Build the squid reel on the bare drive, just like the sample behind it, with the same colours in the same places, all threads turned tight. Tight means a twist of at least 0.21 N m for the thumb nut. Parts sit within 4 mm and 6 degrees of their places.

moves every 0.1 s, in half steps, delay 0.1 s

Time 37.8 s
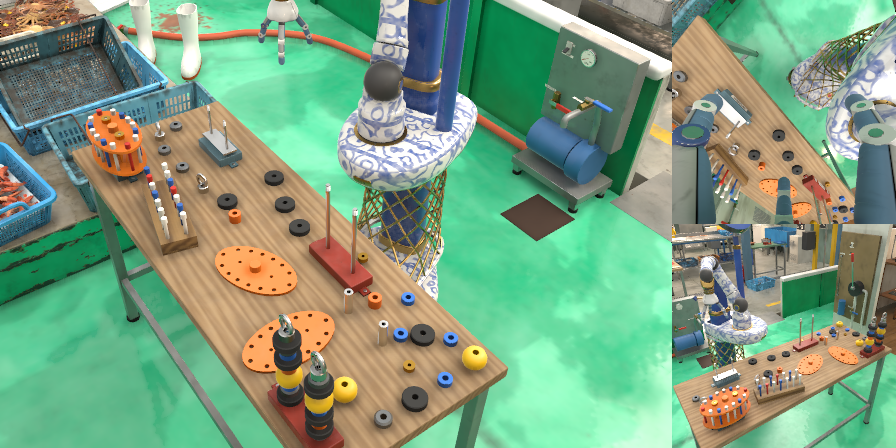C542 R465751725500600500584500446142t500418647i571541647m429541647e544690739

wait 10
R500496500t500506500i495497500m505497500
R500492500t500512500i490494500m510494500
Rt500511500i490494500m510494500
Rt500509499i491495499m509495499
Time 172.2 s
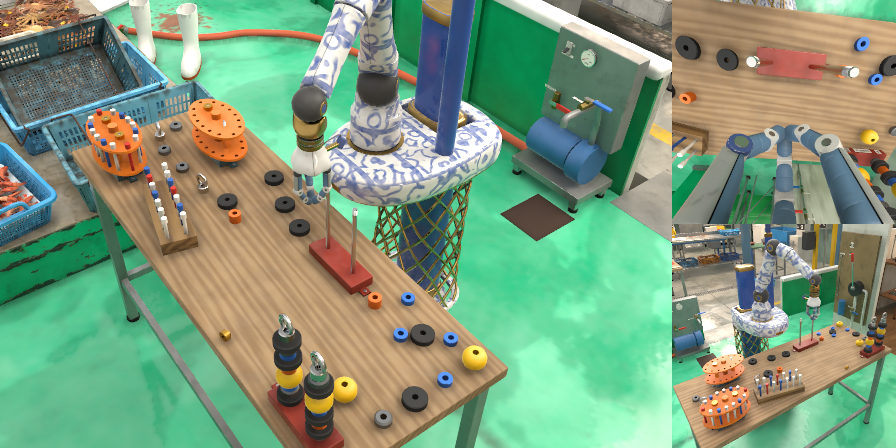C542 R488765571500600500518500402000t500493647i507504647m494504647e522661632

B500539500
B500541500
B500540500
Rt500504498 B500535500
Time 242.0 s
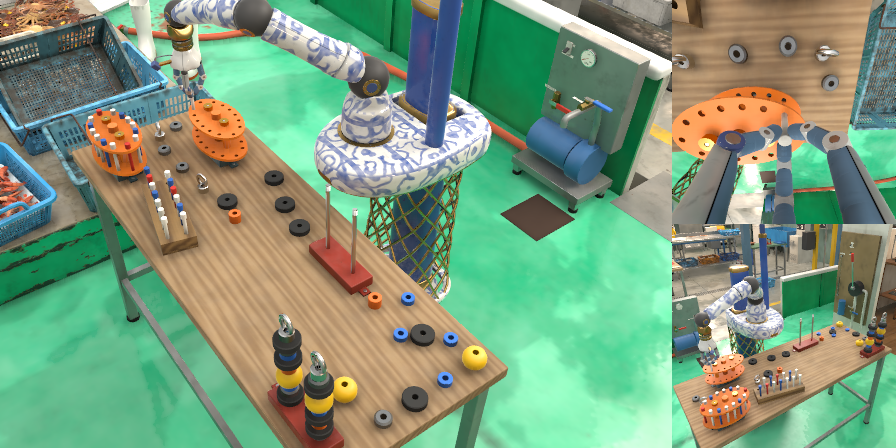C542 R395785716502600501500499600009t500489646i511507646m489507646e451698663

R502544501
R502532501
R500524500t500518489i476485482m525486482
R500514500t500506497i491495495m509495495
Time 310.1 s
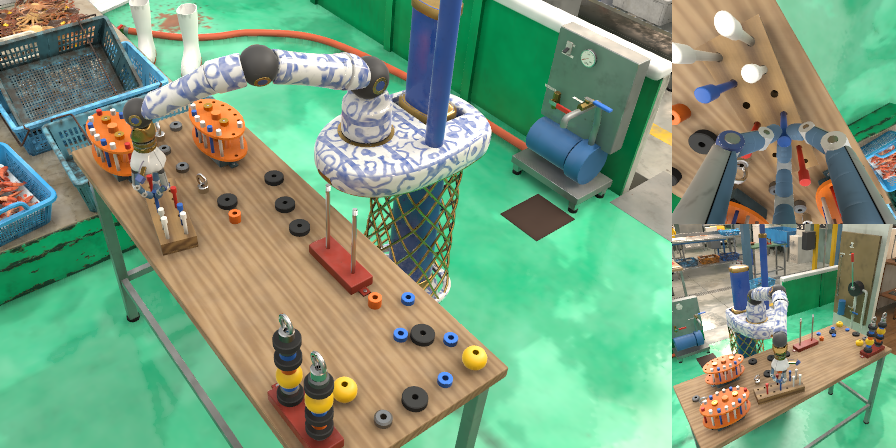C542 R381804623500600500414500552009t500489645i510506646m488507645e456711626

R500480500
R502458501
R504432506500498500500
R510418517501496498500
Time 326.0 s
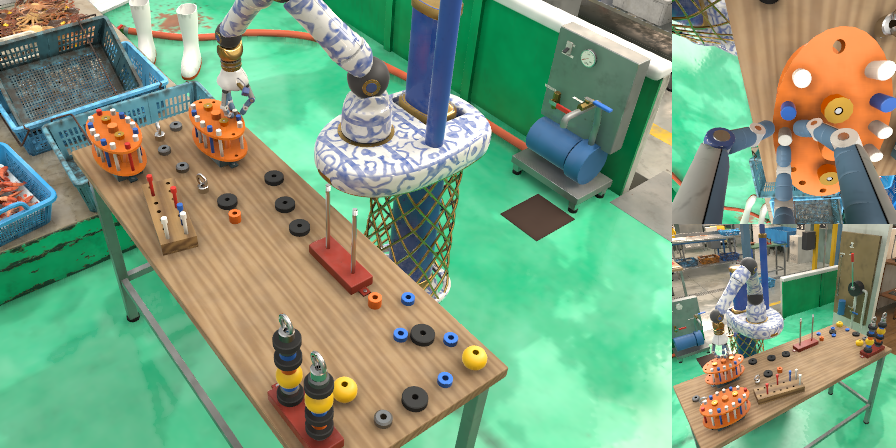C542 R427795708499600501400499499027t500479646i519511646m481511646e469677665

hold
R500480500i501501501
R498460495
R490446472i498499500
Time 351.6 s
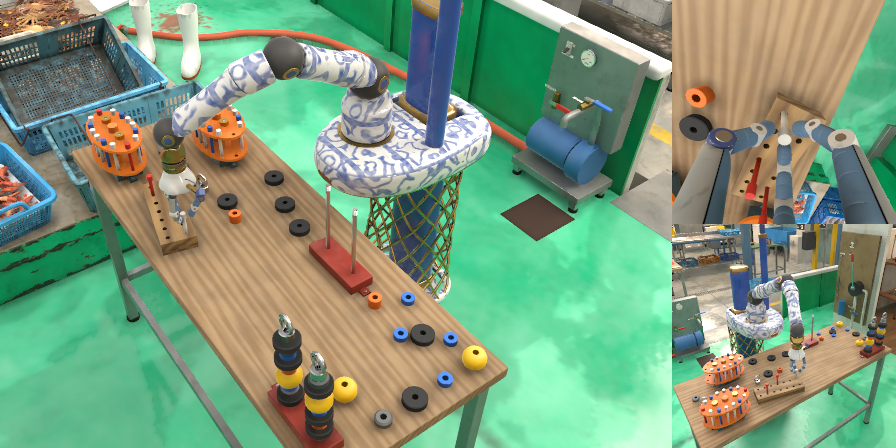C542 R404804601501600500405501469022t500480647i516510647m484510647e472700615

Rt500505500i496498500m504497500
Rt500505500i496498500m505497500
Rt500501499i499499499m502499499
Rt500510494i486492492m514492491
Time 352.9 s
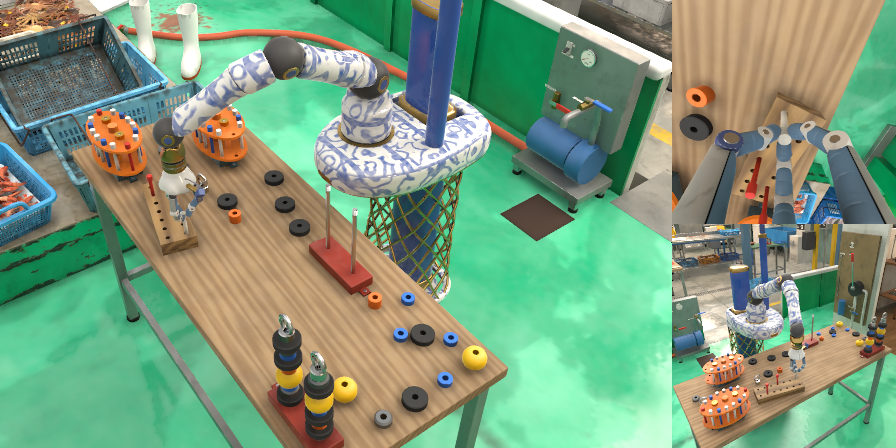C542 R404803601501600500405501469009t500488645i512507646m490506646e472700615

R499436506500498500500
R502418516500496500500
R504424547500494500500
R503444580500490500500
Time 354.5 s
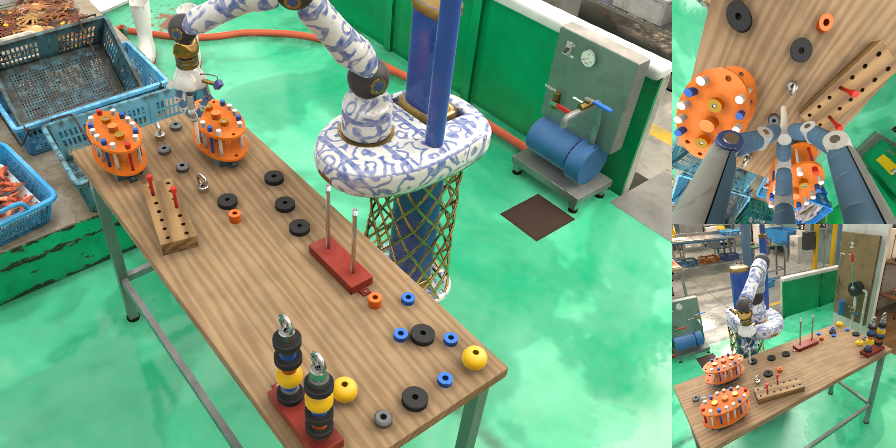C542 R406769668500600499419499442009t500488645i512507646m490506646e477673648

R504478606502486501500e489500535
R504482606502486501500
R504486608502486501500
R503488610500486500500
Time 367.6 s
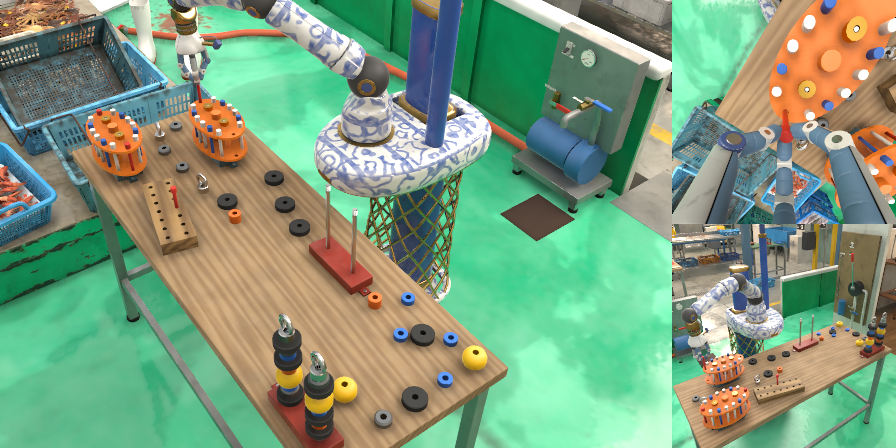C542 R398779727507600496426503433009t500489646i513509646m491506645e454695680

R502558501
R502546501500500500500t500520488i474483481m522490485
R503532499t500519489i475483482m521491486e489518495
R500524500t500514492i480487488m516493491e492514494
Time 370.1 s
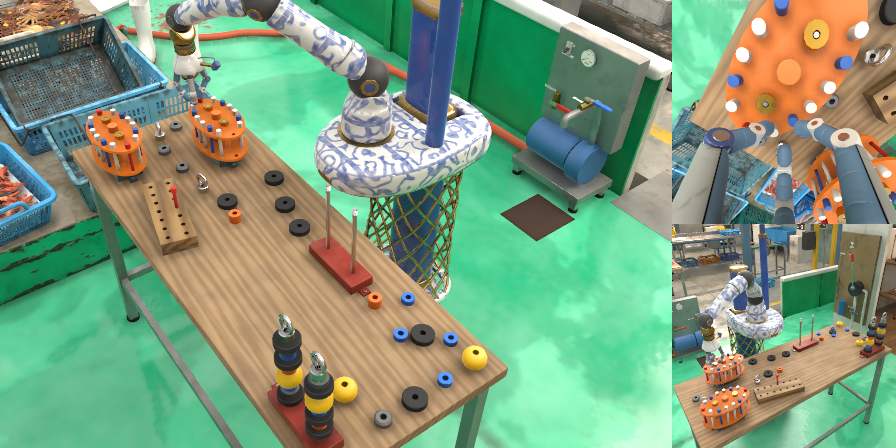C542 R397785708504600498426502433027t500479646i519511646m482511646e456691669

R495506391501500503500
R495508391501500503500
R495508391501500503500e515492439
R496510392e515498439
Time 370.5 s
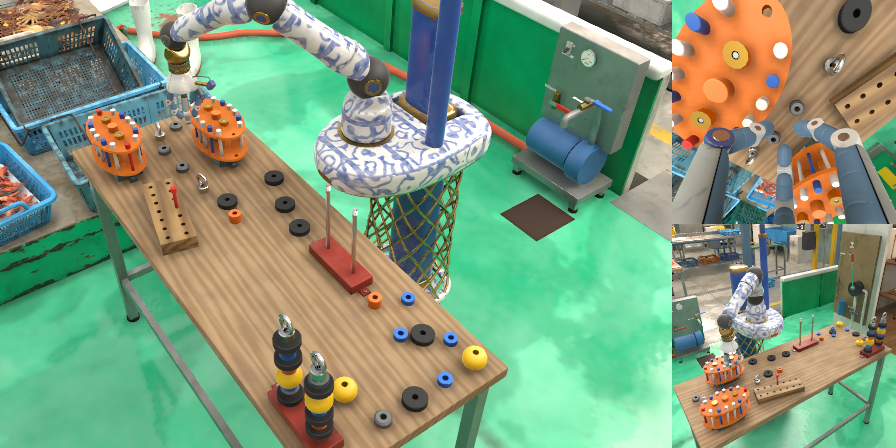C542 R396786685502600499426501433027t500479646i519511646m482511646e460687657

R496510392499500502500
R495510391
R495510391
R495510391
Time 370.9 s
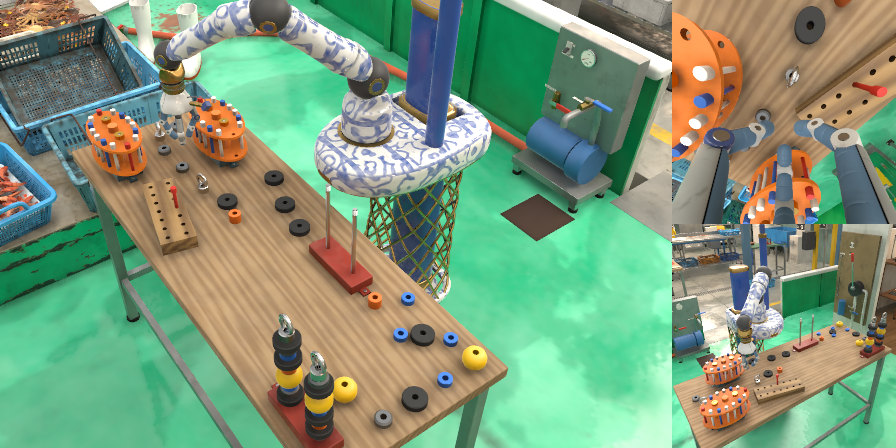C542 R395788663501600500426500433027t500479646i519511646m482511646e463687645

R495510391
R496512394
R495514395
R495516404e505526454
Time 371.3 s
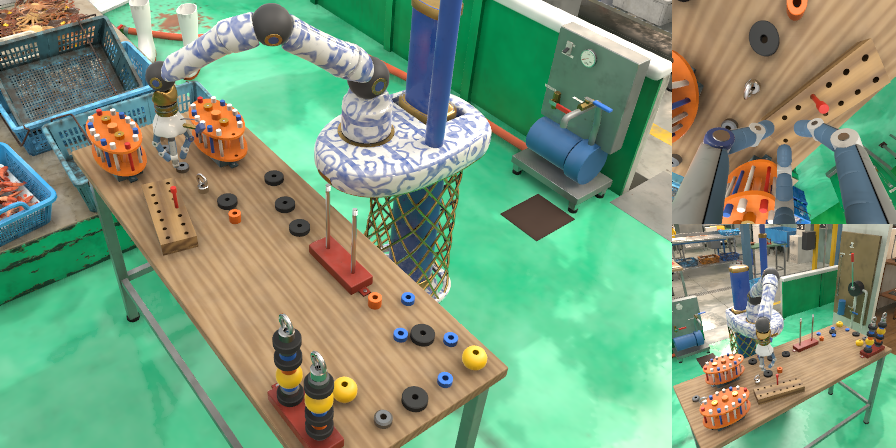C542 R394791640501600500426501433027t500479646i519511646m482511646e464690636

R499522432
R499526462
R499518487
R500506496
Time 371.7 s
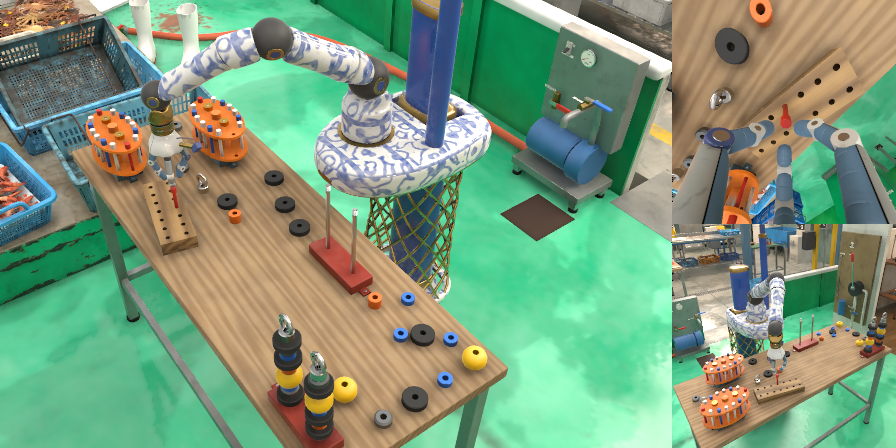C542 R393795628501600500426501433027t500479646i519511646m482511646e464695628

hold
hold
R499500502
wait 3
R502516501i499499500m501499500
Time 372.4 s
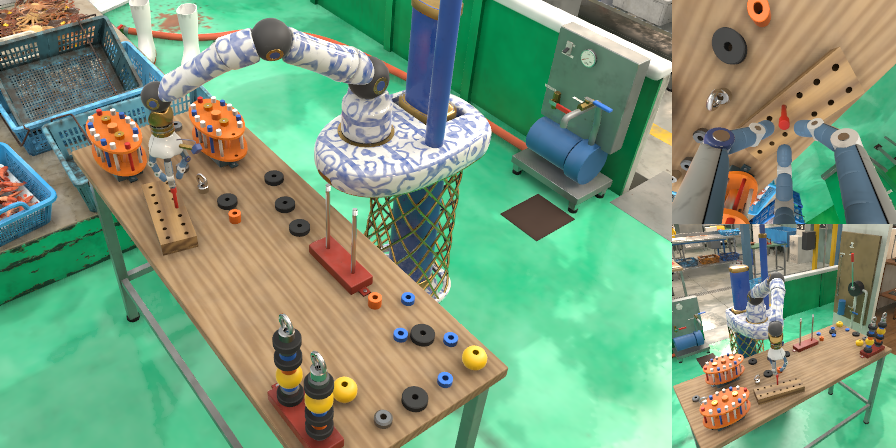C542 R393796628501600499426500433027t500479646i519511646m482511646e464695628

R502532501t500505498i493495497m507495497
R502538501t500501500i498499499m501499499
R500534500t500506498i492496497m507495497
R500522500t500499502i503502502m497502502
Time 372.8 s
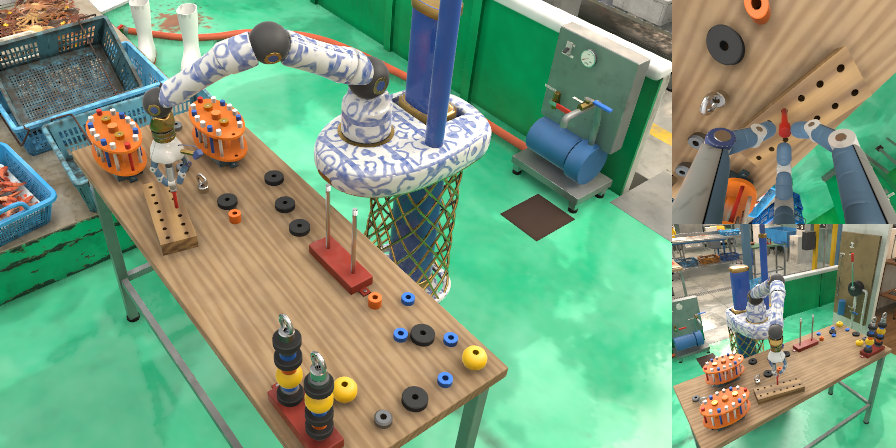C542 R393800628501600499426500433020t500481645i515509645m485509645e463698628

Rt500501500i498499500m502499500
Rt500497501i504502502m496503502
Rt500501500i500500501m500500501
Rt500503501i498498501m502499501
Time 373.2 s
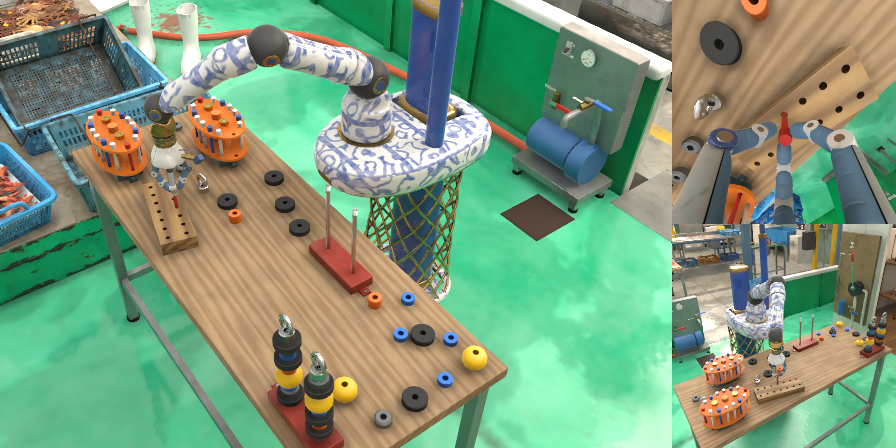C542 R393804628501600499426500433018t500482646i514509646m486508645e462699628

hold
Rt500504500i496497500m504498500
Rt500505500i495498500m504497500
Rt500505500i499500500m500499500
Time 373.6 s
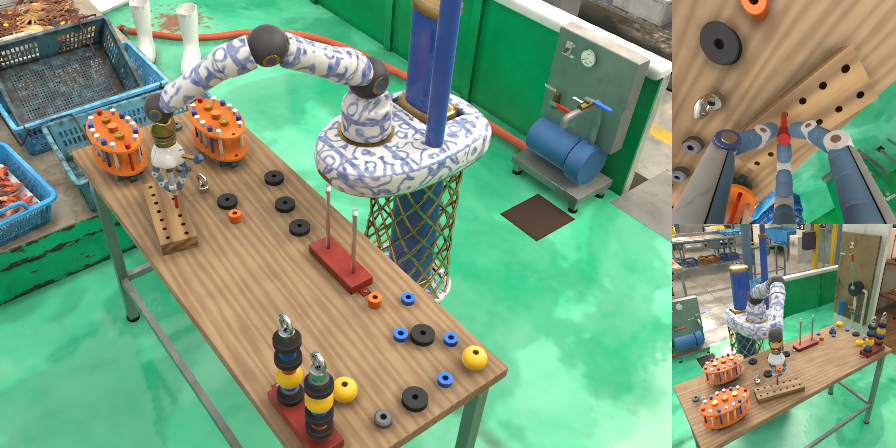C542 R393804628501600499426500433014t500485647i513507647m487508647e462699628

Rt500509496i488493493m512493493
Rt500518489i476486482m524486482
Rt500525482i468481472m533481472
Ri469482473m531482473
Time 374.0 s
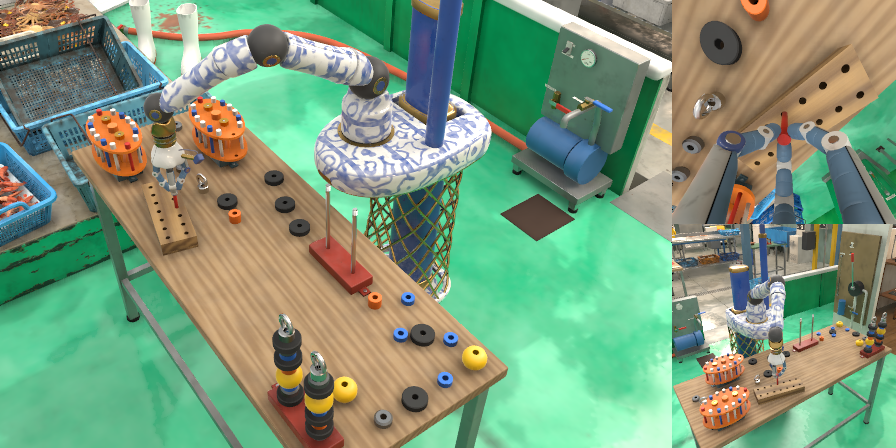C542 R393804628501600499426500433010t500487646i511506646m488507646e462699628

Rt500523484i470482474m531482474
Rt500523485
hold
R500496500
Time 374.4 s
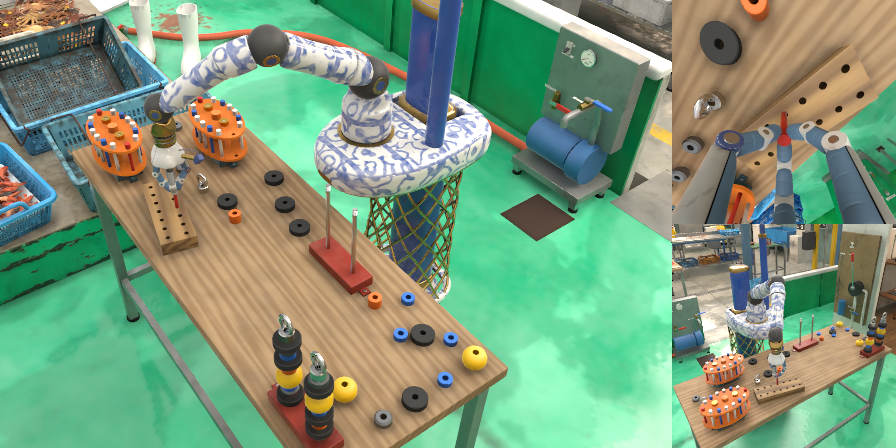C542 R393804628501600499426500433009t500488645i511506646m489507646e462699628

R500482500
R502462501
R505436504
R510420513500502500500
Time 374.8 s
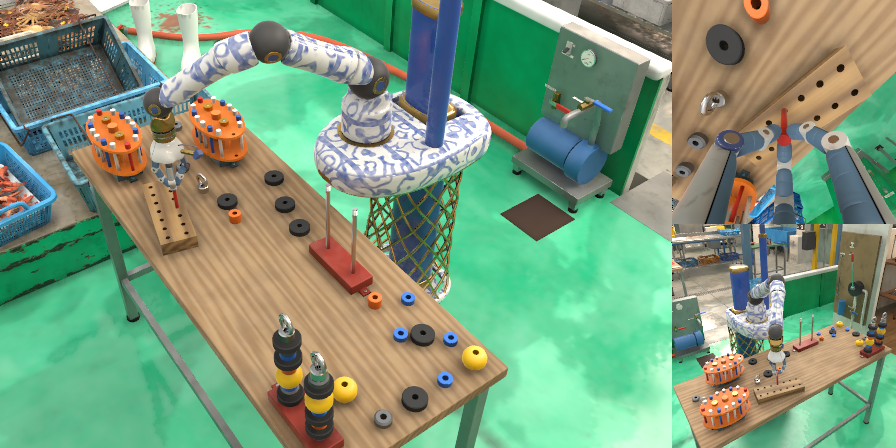C542 R393798628501600499426500433009t500488645i511506646m489507646e463697628

R525426539500504500500
R540442565500508500500i469483474
R550454580500510500500e540444528
R553458584501510498500
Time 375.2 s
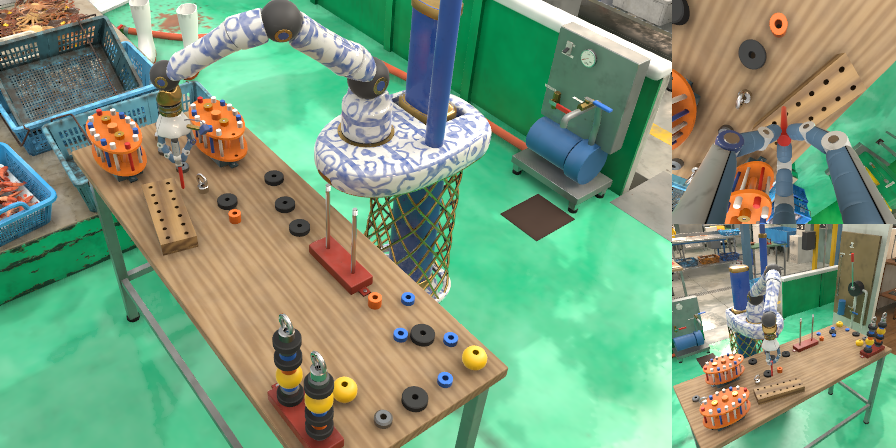C542 R399784637500600499423499436009t500488645i511506646m489507646e470686633

R555460585501510498500
R554460586501510498500
R554458586501510498500
R554458586503510499500
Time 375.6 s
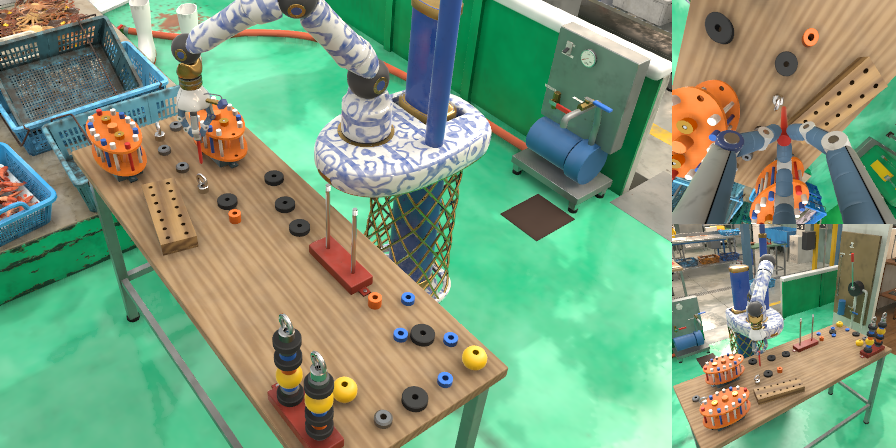C542 R411776655500600498419499441009t500488645i511506646m489507646e479675640

R552458586503510499500
R552458586501510498500
R551460583501510498500
R548468575501508498500
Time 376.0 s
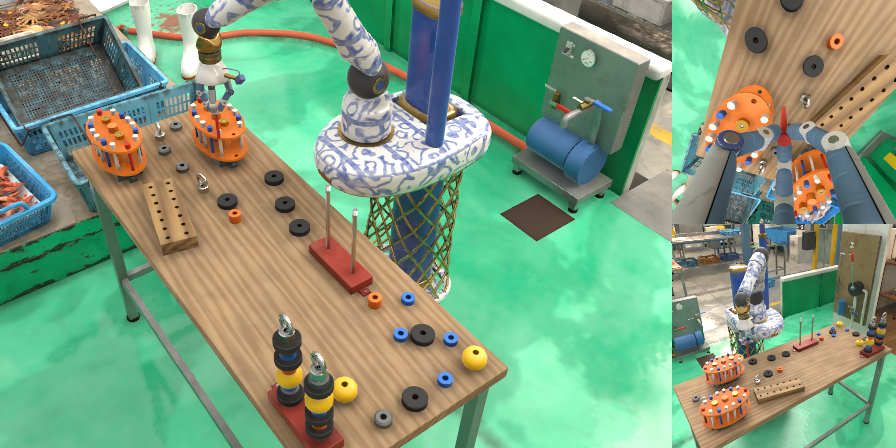C542 R422767672500600499415499447009t500488645i511506646m489507646e488667650

R536488557501506498500
R522506535
R509510515503502499500
R502504505
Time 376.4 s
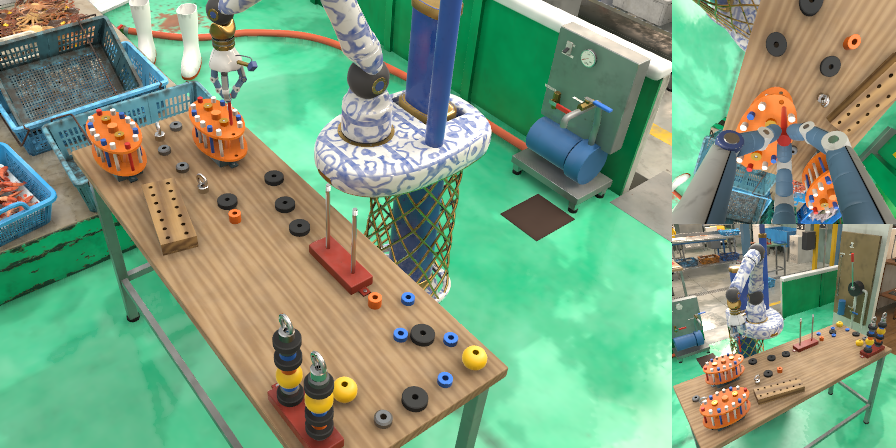C542 R429766682500600498413500450009t500488645i511506646m489507646e494663656

hold
hold
R500500500
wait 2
R500516500501500498500i469484475e486508487
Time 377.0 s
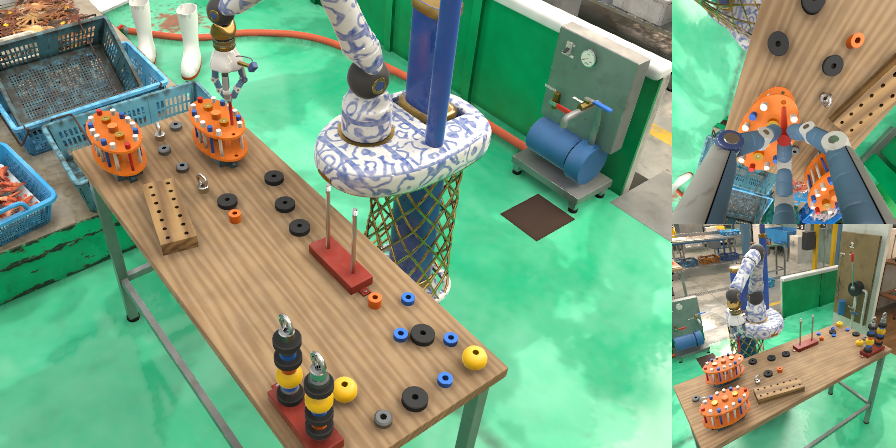C542 R429766683500600499413500451009t500488645i511506646m489507646e494663656

R498530499502500496500
R498538499502500496500
R500540500
R502546501
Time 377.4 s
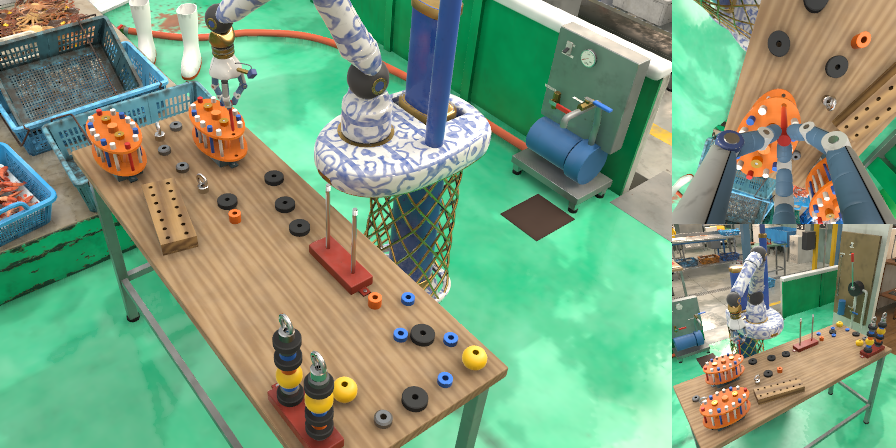C542 R429772682503600500413502451009t500488645i510506646m489507646e490666653

R500552500
R499564502
R501568503
R503560503
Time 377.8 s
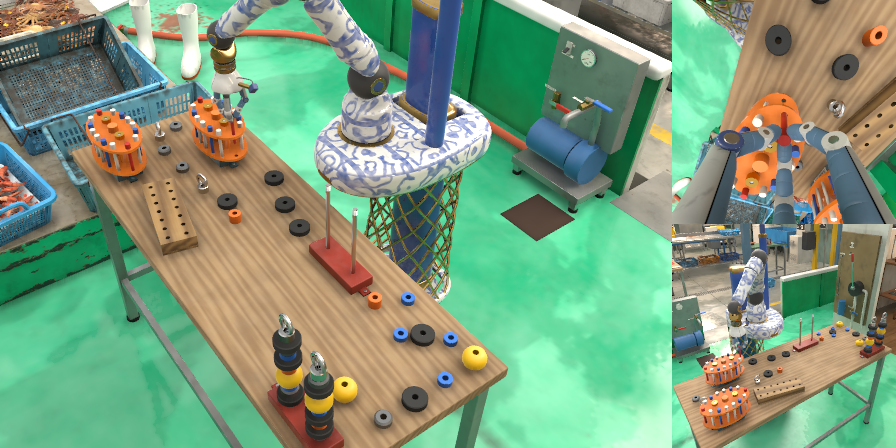C542 R429784683503600500413502451009t500488645i510506646m489507646e483669652

R502546501
R502534501500500500500
R502526501t500517490i475487482m525486482
R502514501t500506497i491495495m509495495
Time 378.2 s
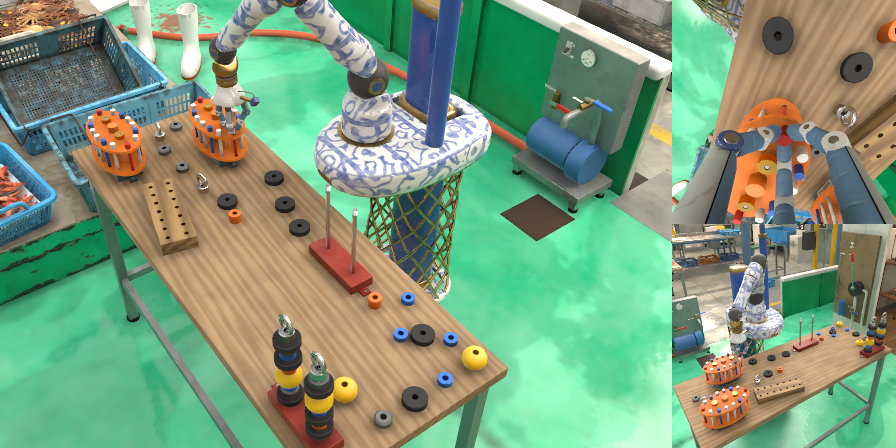C542 R429793683503600500413502451009t500488645i510506646m489507646e476673652

Rt500499500i501500500m499500500
Rt500499500i501501500m499500500
Rt500498500i501501500m499500500
Rt500498500i501501500m499501500
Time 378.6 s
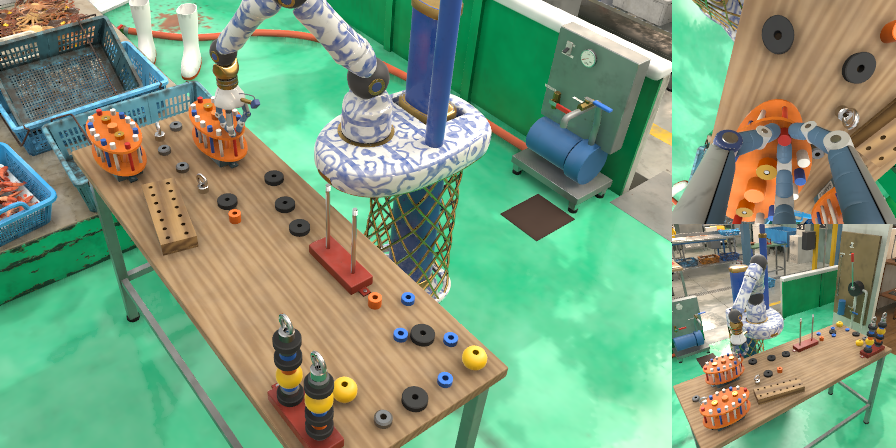C542 R429795683503600500413502451013t500486646i513508646m487508646e475674652

Rt500495500i505502500m496502500
Rt500495501i506503500m495502500
Rt500495501i505502500
hold
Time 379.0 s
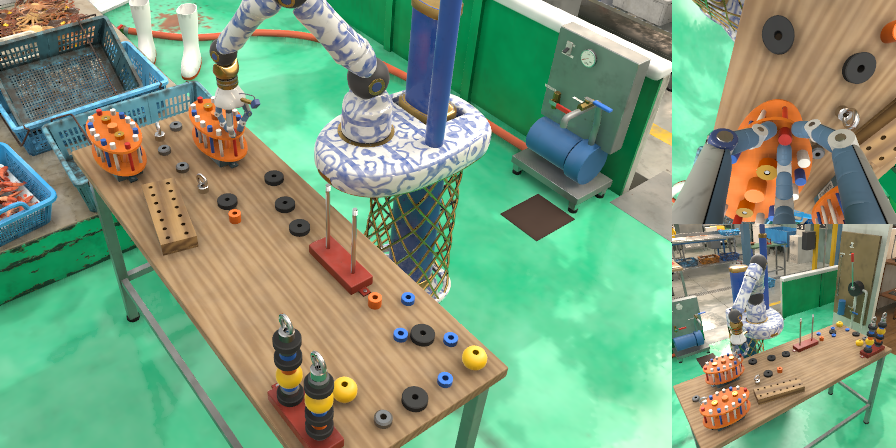C542 R429795683503600500413502451023t500481646i517510646m483510646e475674652

Rt500498500
hold
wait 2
R500484500
R499466502t500497500i503502500m497502500
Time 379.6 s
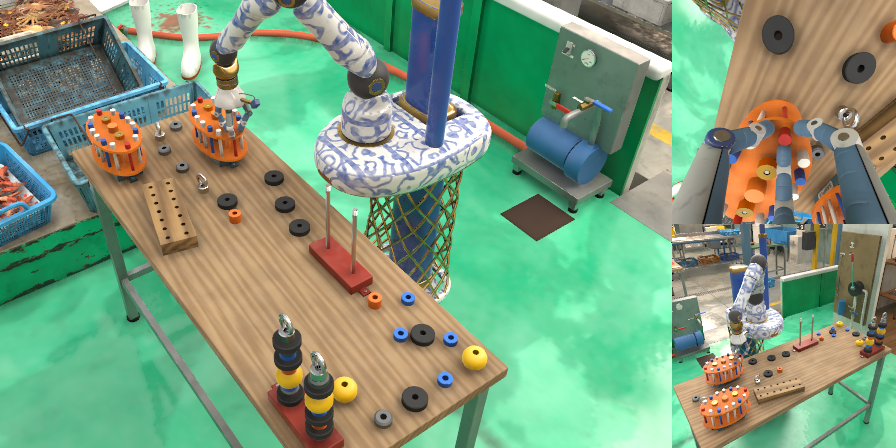C542 R429794683503600500413502451027t500479646i519511646m481511647e475674652

R500448511t500493500i506503500m494503500e529482497
R501436524i505503500m495503500
R505436548
R508442569500500500500
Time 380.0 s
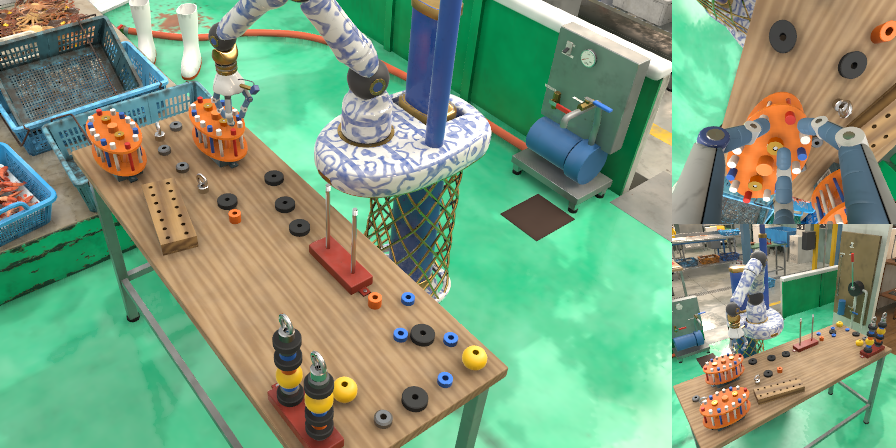C542 R429785685502600500413502451037t500473646i523513646m477513646e481670652

R508446582499500502500
R508446584
R509448580
R508454573499500502500
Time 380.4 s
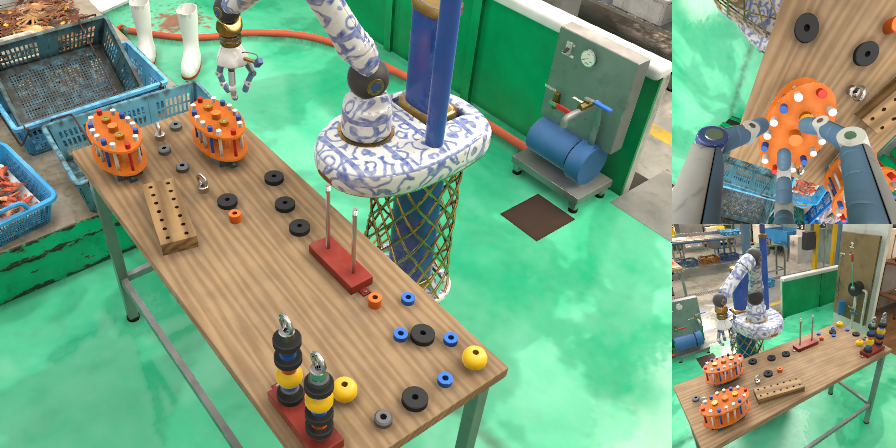C542 R431772703501600499413501451039t500472646i524514646m476514647e485667660

R506466557
R503476538
R501488518
hold
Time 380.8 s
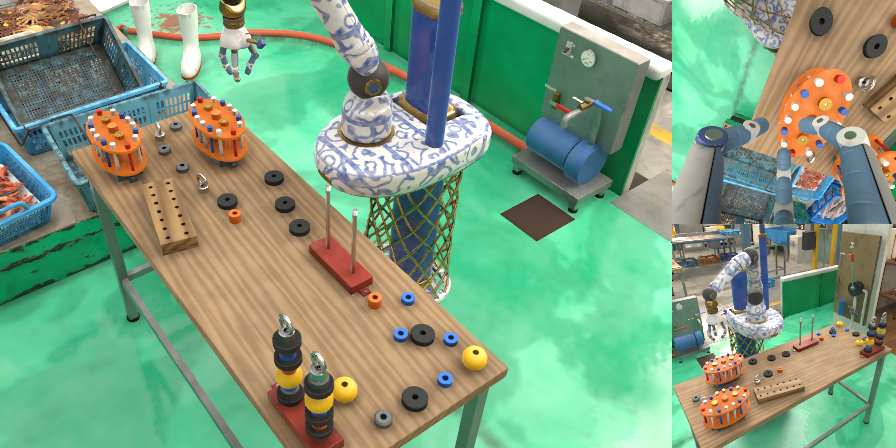C542 R432765713500600499413500451039t500472646i524514646m476514647e485667664

hold
R500500500
hold
hold
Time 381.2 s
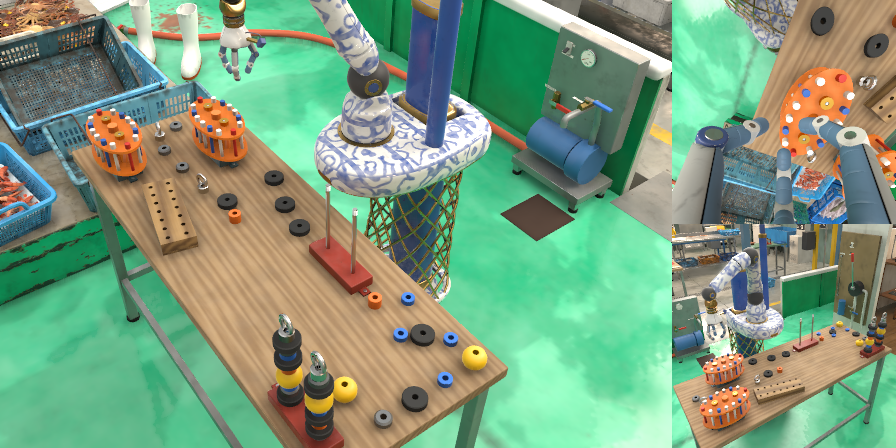C542 R432765714500600499413500451039t500472646i524514646m476514647e485667665

hold
hold
hold
hold
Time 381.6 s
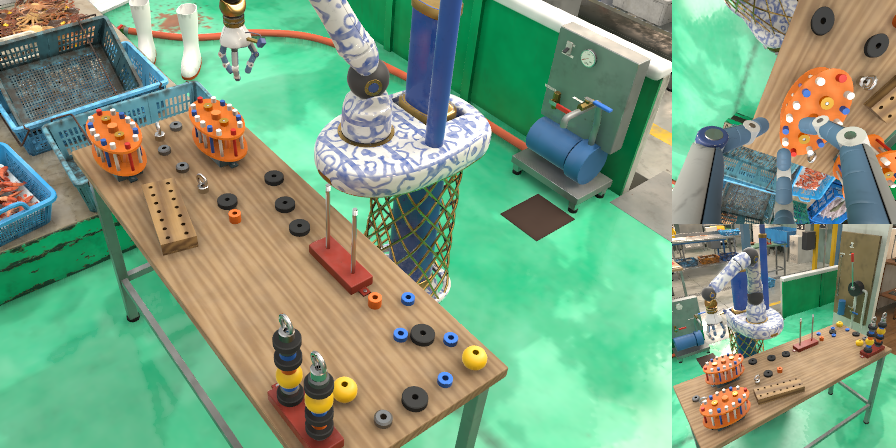C542 R432765714500600499413500451039t500472646i524514646m476514647e485667665

done
